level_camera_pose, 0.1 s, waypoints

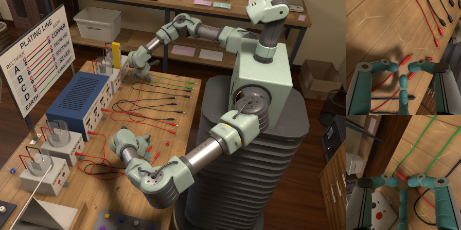R -107 960 1327, 11 81 58, -15 59 -79, 23, tips 0 -20 133, 17 10 133, -17 10 133. L -67 959 772, 29 81 51, 39 -59 71, 23, tips 0 19 132, 17 -10 133, -17 -10 132. Base. Camera 1829, 4 69 72, 100 -6 0
R473740582511581558485559421023t500500500i500500500m500500500 L483740443529581551539441571023t500500500i500500500m500500500 B500500500

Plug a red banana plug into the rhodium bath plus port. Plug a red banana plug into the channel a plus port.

R473742583511581558485559421023 L483740443529581551540441571023t500500501i501500500
